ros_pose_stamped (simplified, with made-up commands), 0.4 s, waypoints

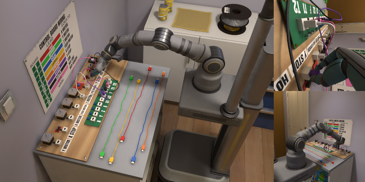R 665 56 904, 64 12 -76, -5 99 12, 4, tips 12 28 105, 13 50 107, 5 38 53. Base. Camera 163 1054 1960, 17 -66 -74, -97 -24 0
pose: {position: {x: 0.6645, y: 0.0565, z: 0.9039}, orientation: {x: -0.003, y: 0.938, z: 0.064, w: 0.340}}
gripper: {position: 0.0036}
thumb: {thumb_x: 0.0116, thumb_y: 0.0277, thumb_z: 0.1048}
index: {index_x: 0.0129, index_y: 0.0499, index_z: 0.1065}
middle: {middle_x: 0.0052, middle_y: 0.0378, middle_z: 0.0526}
base: {forward: 0.0000, left: 0.0000, turn_left: 0.000}

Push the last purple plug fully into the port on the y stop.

pose: {position: {x: 0.6656, y: 0.0578, z: 0.9028}, orientation: {x: -0.008, y: 0.939, z: 0.061, w: 0.339}}
gripper: {position: 0.0095}
thumb: {thumb_x: 0.0103, thumb_y: 0.0238, thumb_z: 0.1038}
index: {index_x: 0.0121, index_y: 0.0547, index_z: 0.1058}
middle: {middle_x: 0.0052, middle_y: 0.0378, middle_z: 0.0525}
base: {forward: 0.0001, left: 0.0002, turn_left: 0.000}
